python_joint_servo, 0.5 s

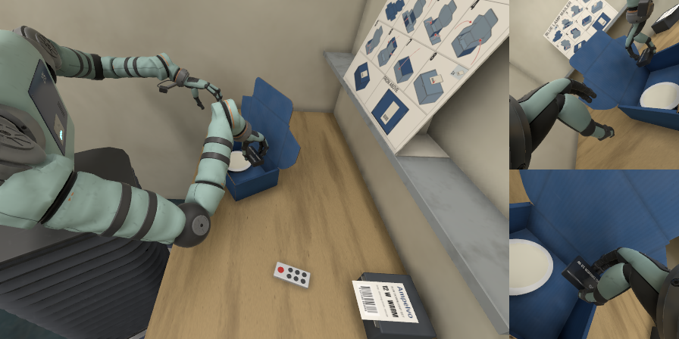R joints 44 16 -33 97 46 -112 82, 533 -63 922, 0 0 -100, 100 0 0, 35, tips 13 14 105, 18 61 105, 4 62 105. L joints 25 63 -26 121 61 -45 31, 490 201 993, 35 -25 -90, -74 52 -43, 61, tips 13 -2 104, 17 -76 105, 3 -76 105. Torso joints 288. Base. Camera 238 -569 1405, 37 63 -68, 87 -48 3
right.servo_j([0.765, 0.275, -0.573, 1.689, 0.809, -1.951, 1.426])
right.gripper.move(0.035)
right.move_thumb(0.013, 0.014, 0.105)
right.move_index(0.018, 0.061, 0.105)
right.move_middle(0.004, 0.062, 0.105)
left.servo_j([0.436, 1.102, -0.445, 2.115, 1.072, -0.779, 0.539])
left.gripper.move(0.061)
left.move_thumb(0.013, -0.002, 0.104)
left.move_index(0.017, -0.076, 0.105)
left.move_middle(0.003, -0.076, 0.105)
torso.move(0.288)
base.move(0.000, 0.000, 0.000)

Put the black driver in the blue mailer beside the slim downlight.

right.servo_j([0.727, 0.284, -0.620, 1.660, 0.738, -1.842, 1.405])
right.gripper.move(0.020)
right.move_thumb(0.014, 0.035, 0.100)
right.move_index(0.017, 0.047, 0.102)
right.move_middle(0.004, 0.053, 0.103)
left.gripper.move(0.062)
